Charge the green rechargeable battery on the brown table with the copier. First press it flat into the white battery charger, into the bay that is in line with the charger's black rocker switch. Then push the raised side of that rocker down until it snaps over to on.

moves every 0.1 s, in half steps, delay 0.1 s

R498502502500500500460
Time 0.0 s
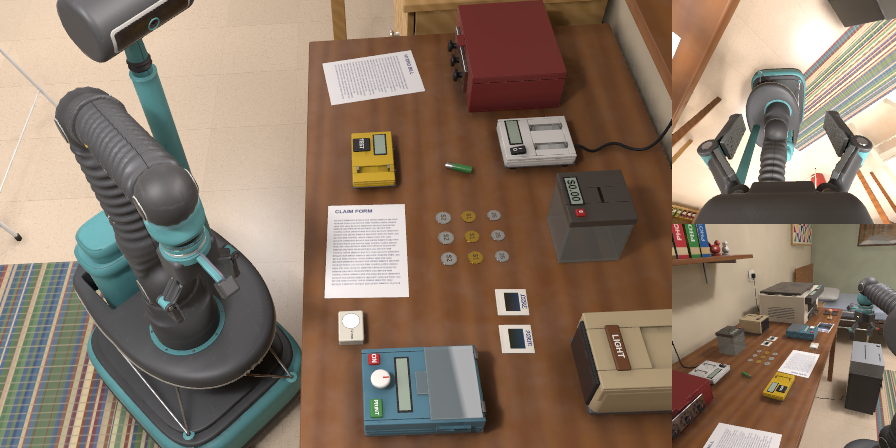C551 R441718391500600500430500429096e387692465

R509502509498498498460
R526502521496498496460
R544504537495496493500
R561506549493492491460
R574506559491490491462
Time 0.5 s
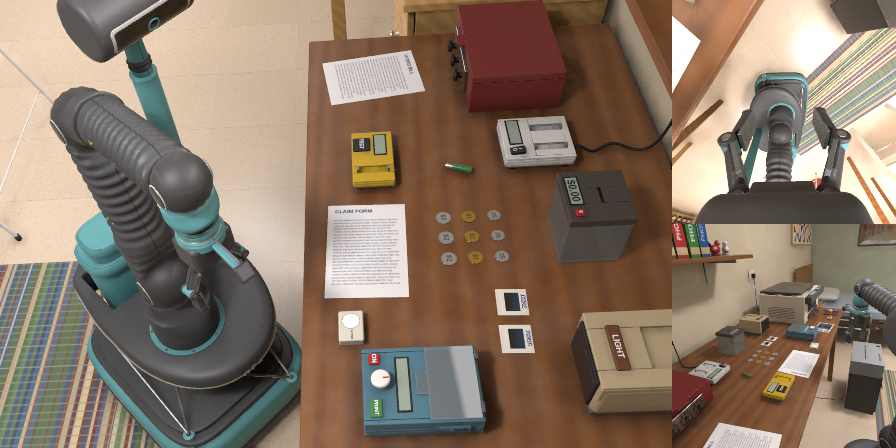C551 R450718397504600496432500427052e383693466

R581506564491490489500
R583506568491490487500
R585506568492490485500
R585506568492490485500
R585508568491490487500
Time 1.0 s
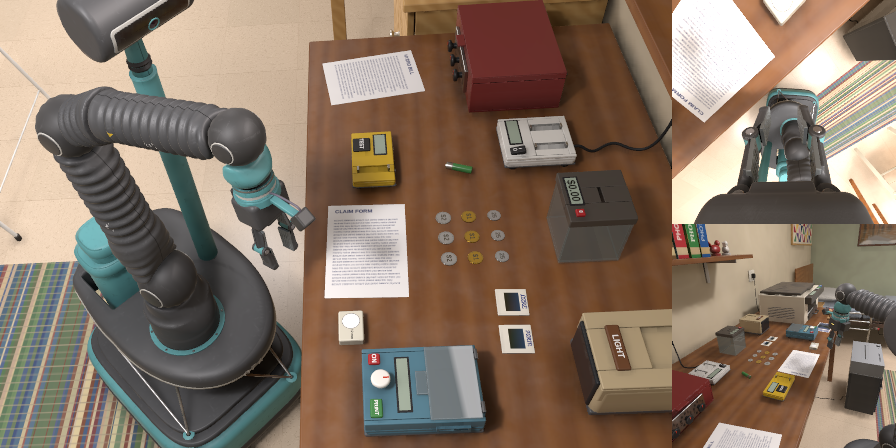C551 R473720415515598488439499421035e379693461

R585508568491490487500
R587508566492488485500
R587506566492488485500
R587506568494490485500
R585506568494490485500
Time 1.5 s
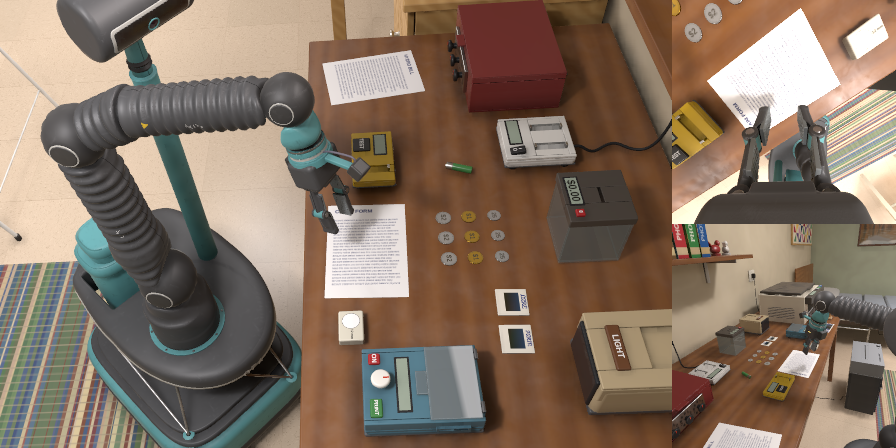C551 R496721433527594482447499415035e386692454

R585508566494490485500
R585508566494490485500
R585508566494488485500
R585508566494488485500
R587508566494490485500
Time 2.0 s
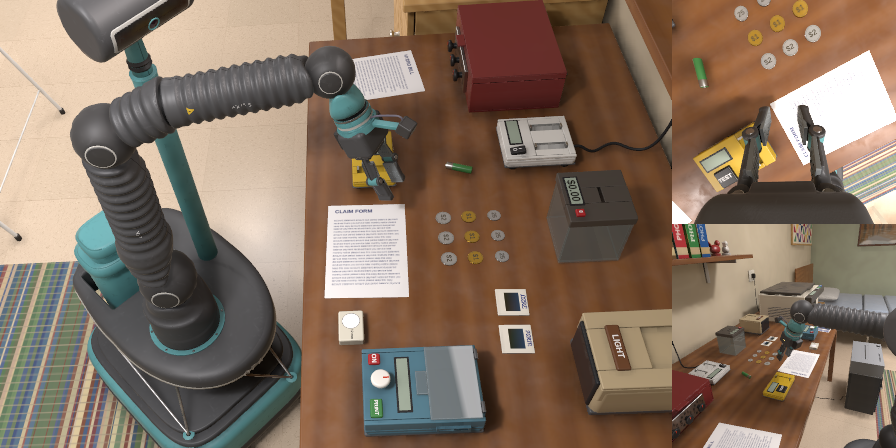C551 R519723450541589479455500411035e400691454

R587508568494490483500
R585508568494490483500
R580506561494490485500
R574506555495490487500
R559506545497492488500
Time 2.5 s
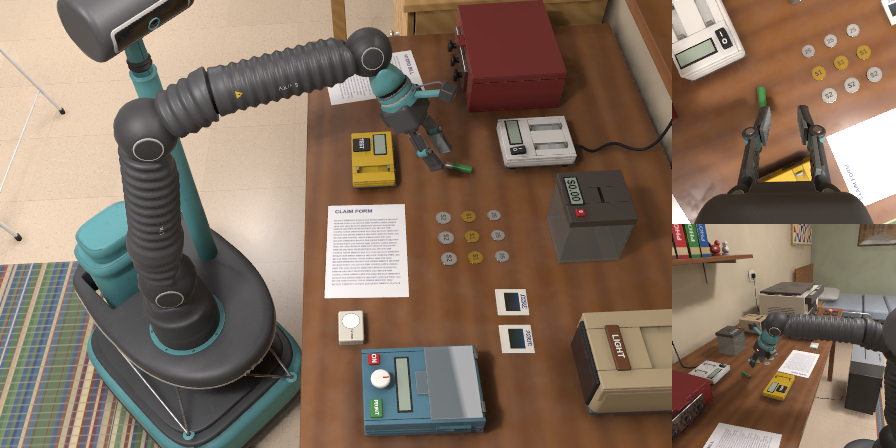C551 R541725467553582479463500407035e416693458

R543506533497494492500
R524502521497496494500
hold
hold
hold
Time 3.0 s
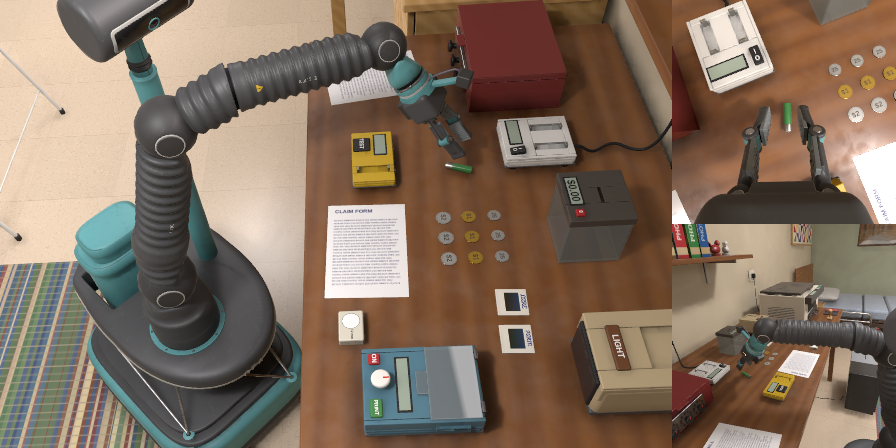C551 R547725472557579479466500406035e421694460

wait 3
R498502500
hold
hold
R498504502
R498516498
R501532494502500500500
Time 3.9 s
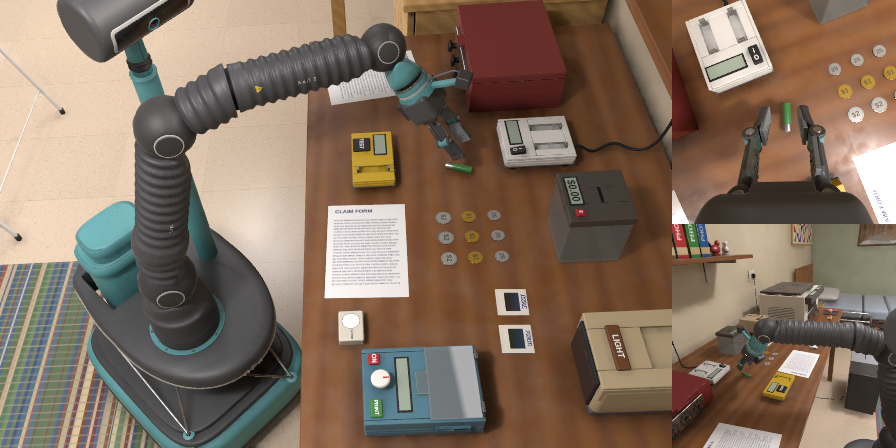C551 R547727472557579479466500406035e420694460

R501542494
R500544496
R500536500
R500524502
R498512502
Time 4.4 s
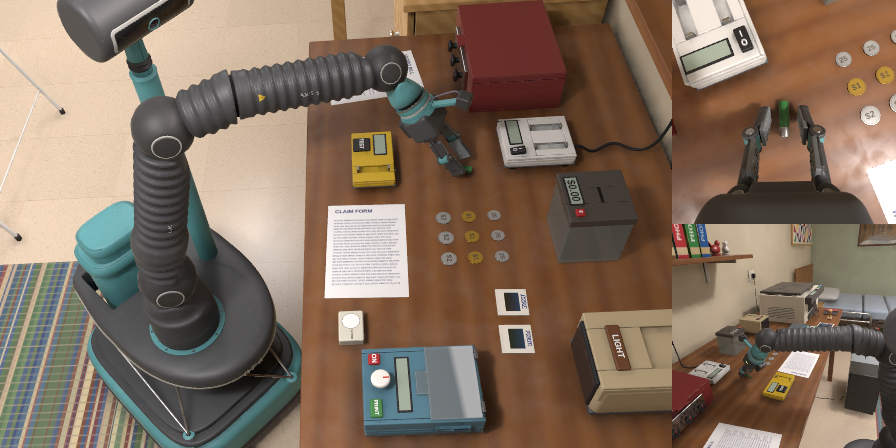C551 R547736471557579479466501406035e420694459

hold
hold
R498500502500500500465
hold
hold
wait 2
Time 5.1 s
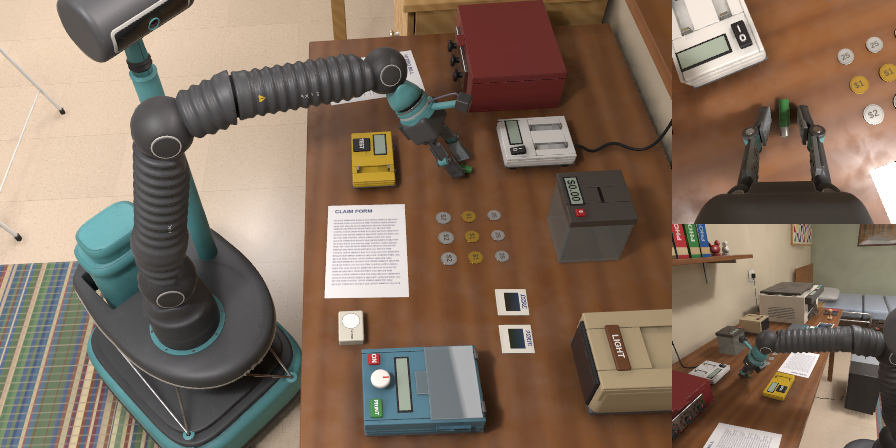C551 R547737471557579479466501406027e420694459

hold
hold
hold
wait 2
R500488500
R500472500
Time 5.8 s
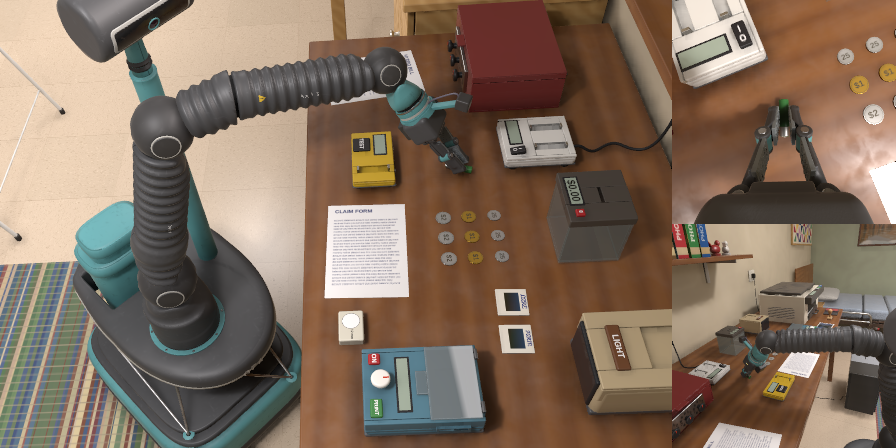C551 R547736471557579479466500406012e420694459

R498466500
R498466502
R500464502
R506460503500498500500
R528454503500490500500
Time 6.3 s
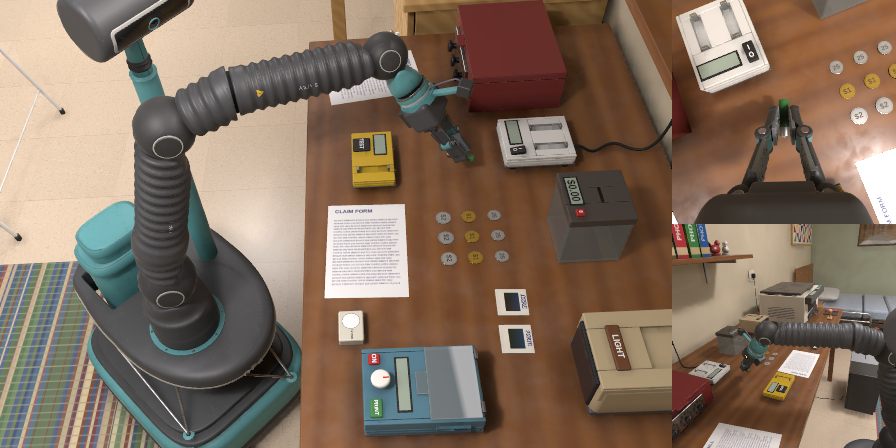C551 R547727471557580480466501406012e421694460

R552450506498484500500
R577460511500480500500
R595474513500476500500
R605502512500474498500
R605526512500474498500
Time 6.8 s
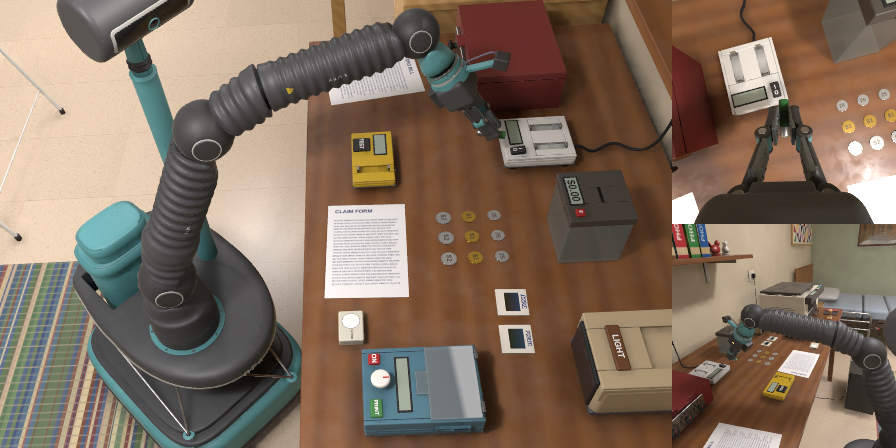C551 R566717473559580490483500402012e445704462

R595536511500476498500
R581536509500480498500
R562528507500486498500
R543522507
R520510504
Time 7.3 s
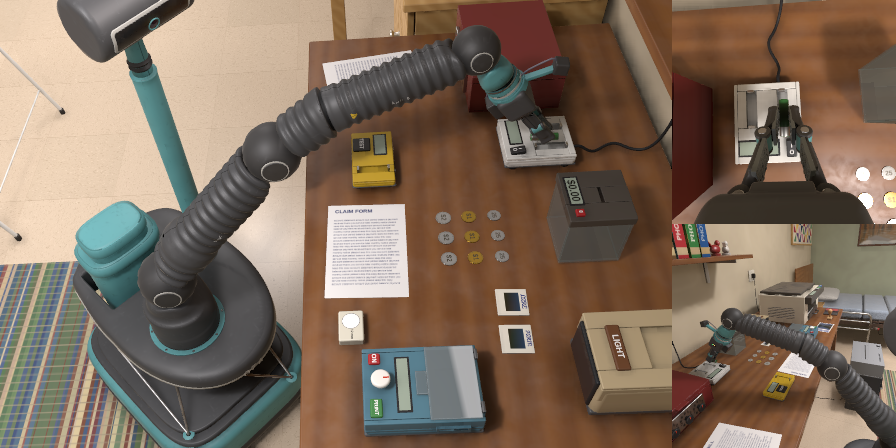C551 R588725475560580500500500400012e466719463

hold
hold
hold
R500508500
R500514500
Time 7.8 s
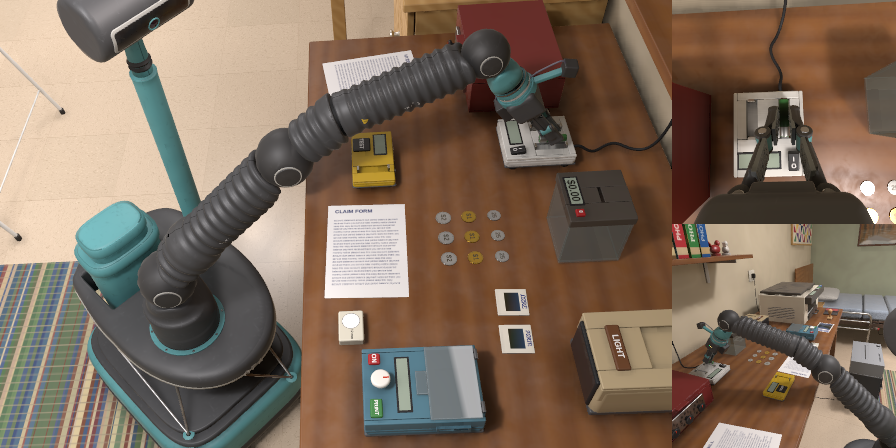C551 R590726476560580500500500400012e467720464

R500516500
R498514500
R498514500
R498510500500498500500
R500510502
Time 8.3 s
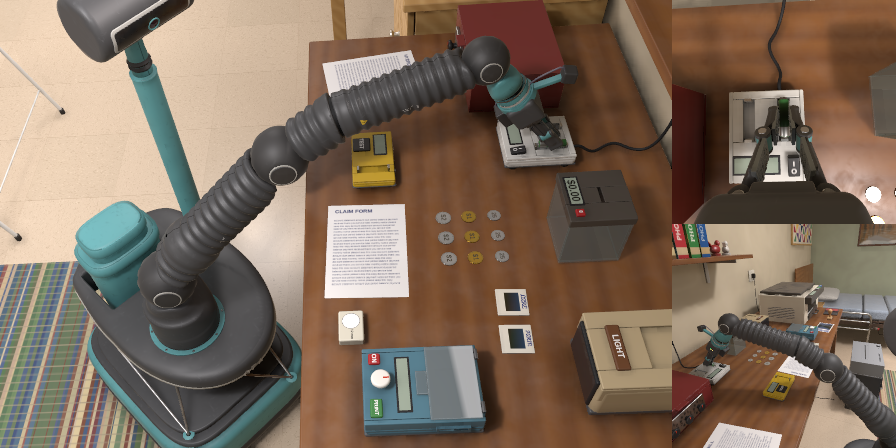C551 R590729475561580500500500400012e465718463

hold
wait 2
R498502500500500500510
R500500500
hold
R498498500
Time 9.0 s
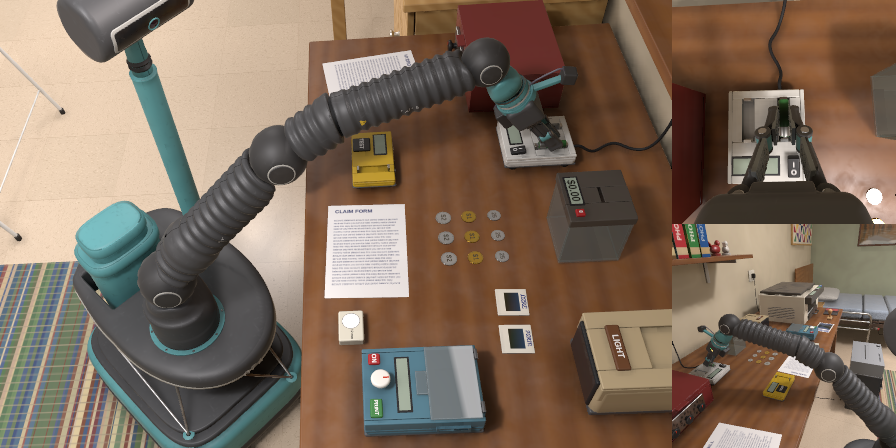C551 R590729476560580501501500400019e465718463

R498490500
R500484500
R504486500
R506492501
hold
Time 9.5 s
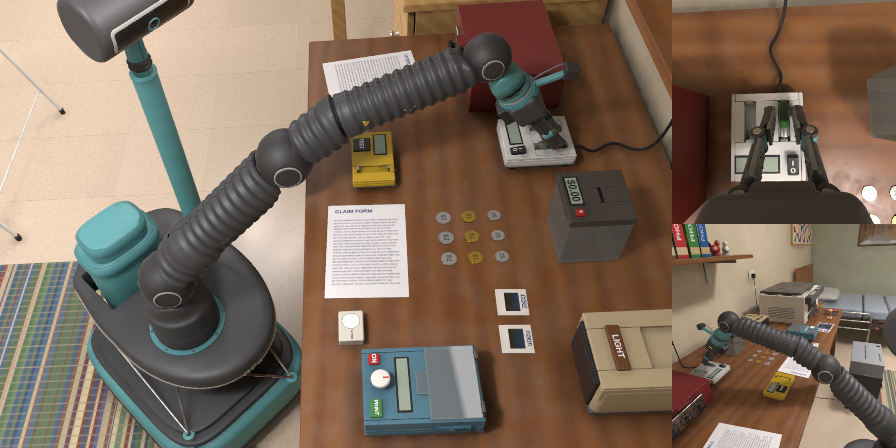C551 R591726475560580501501500400022e469722463

R500500502
hold
R498500502500500500478
R498502500
R498502500
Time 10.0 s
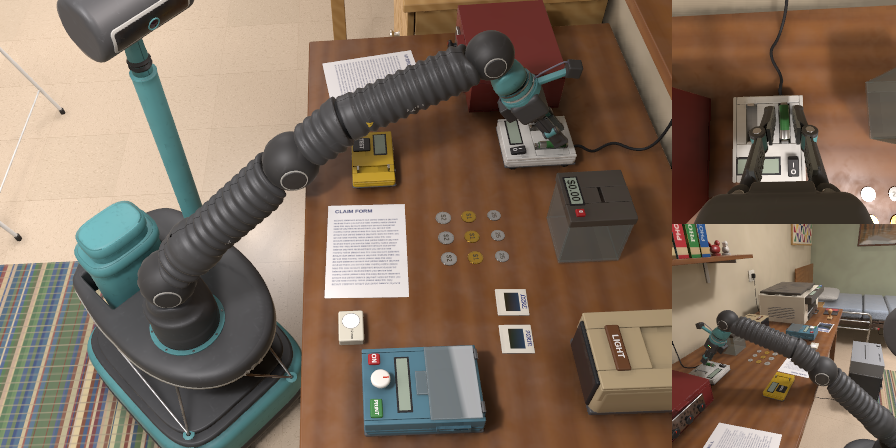C551 R591726476560580501501500400022e470722464

hold
hold
hold
hold
hold
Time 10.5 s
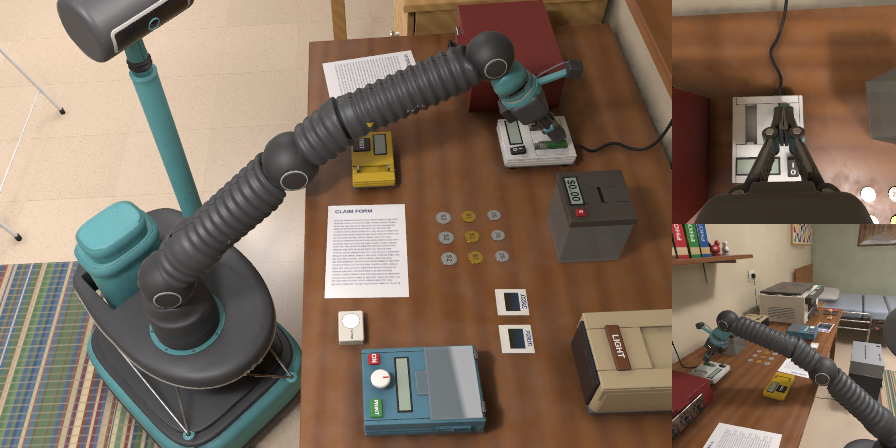C551 R591726475560580501501500400000e470722464

R498504502
R498510502
R498516500
R500518500
R502524500
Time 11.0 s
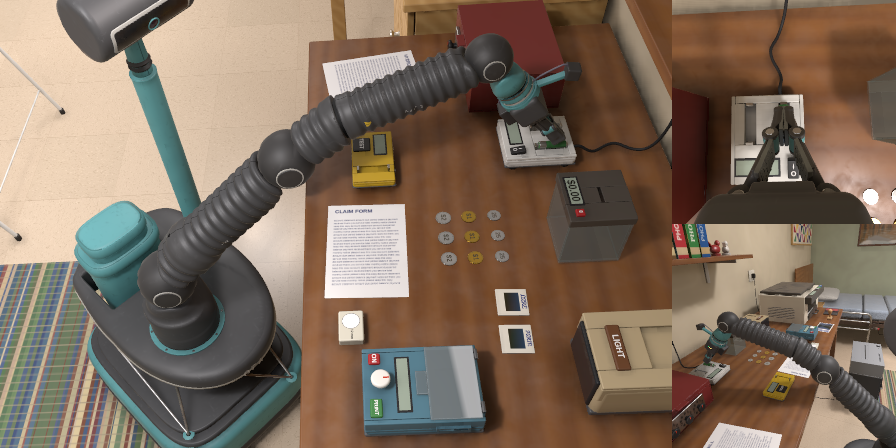C551 R591728475561579501501501400000e468720463

R504526500
R504528500
hold
hold
R502512500
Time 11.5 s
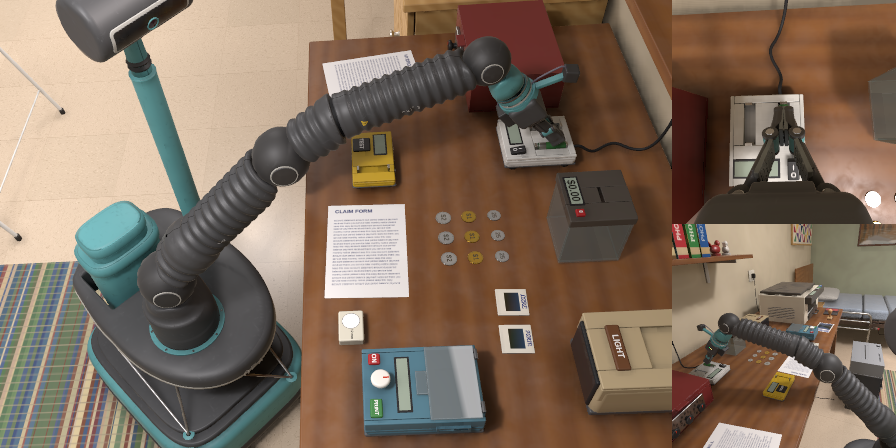C551 R591728475562579501501501400000e466719463

R496498500
R482490498
R466484494
R449484490
R441496489
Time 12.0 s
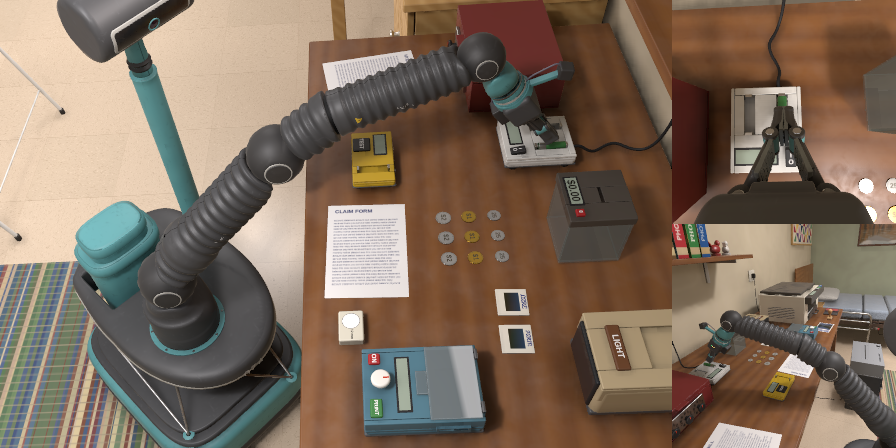C551 R585726474560580501501500400000e460713462

R451506492
R468514494
R484516498
R494512499
R500512502
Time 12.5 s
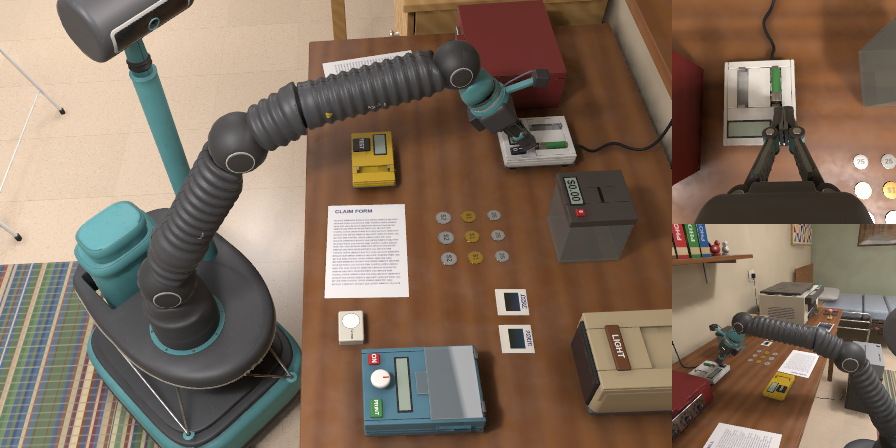C551 R578728473561580501501500400000e449706460

R500508502
R500506502
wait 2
R500496500
R496484500500500502540
R484462500500500500540
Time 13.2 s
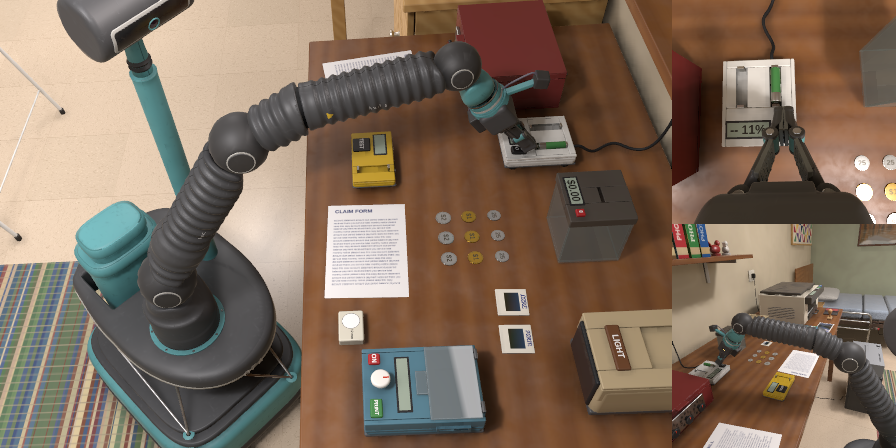C551 R578727472560580501501500400000e450706460

R470446501500500500540
R452434501498500500540
R437432501498500500540
R431436502500500500540
R434446500500500500540
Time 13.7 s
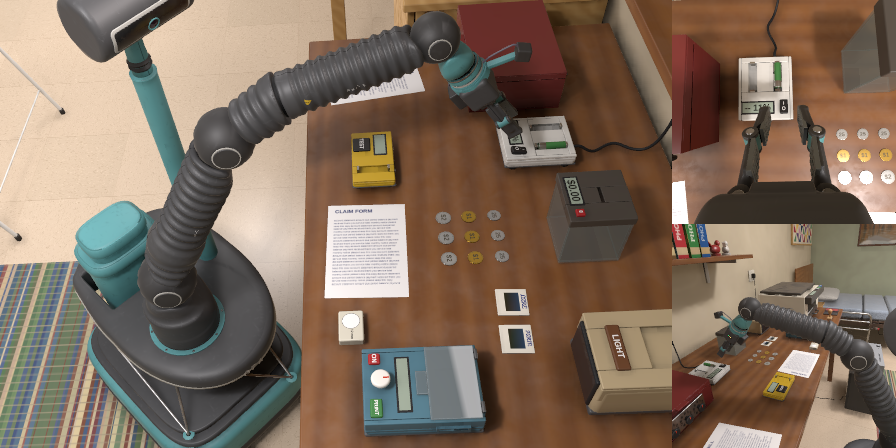C551 R565710472560580500501500400041e441701460

R441460501500500500540
R456470501500500500540
R476486501500500500526
hold
hold
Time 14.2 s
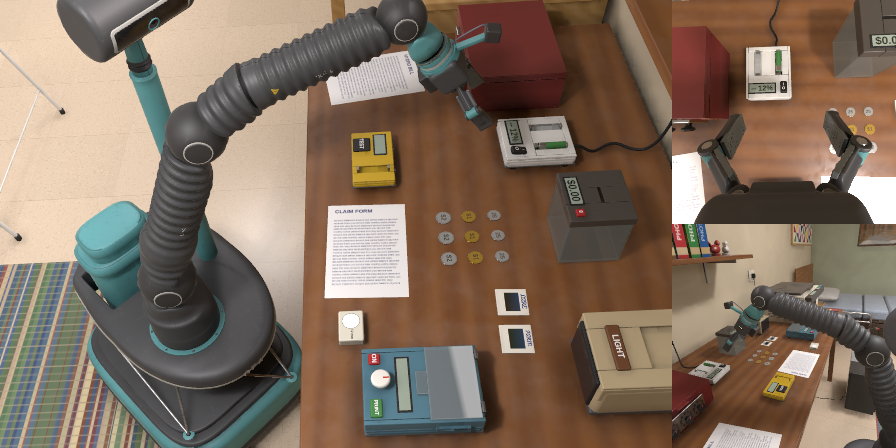C551 R555703472561579500501500400096e433698459

hold
hold
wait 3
R498500502
hold
hold
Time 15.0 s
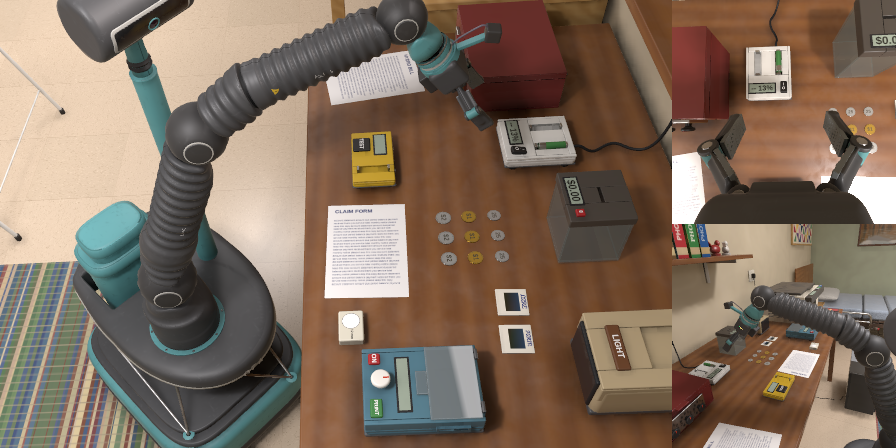C551 R555703473561580500501500400096e433698459

hold
hold
hold
hold
hold
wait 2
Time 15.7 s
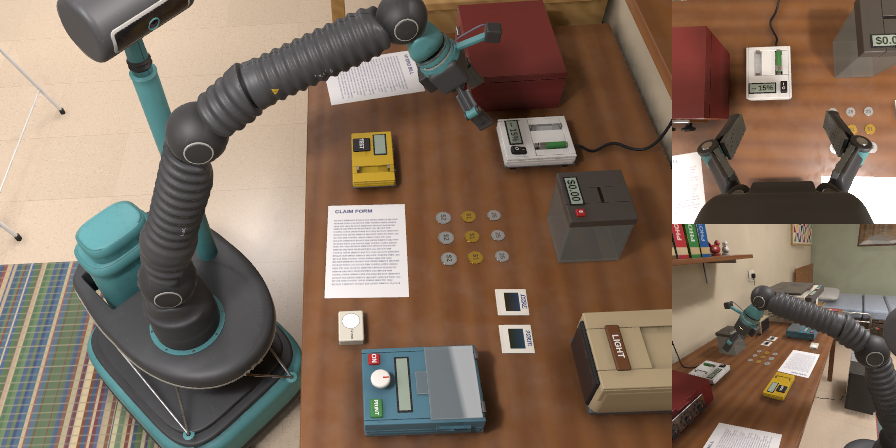C551 R555703473561580500501500400096e433698459

done
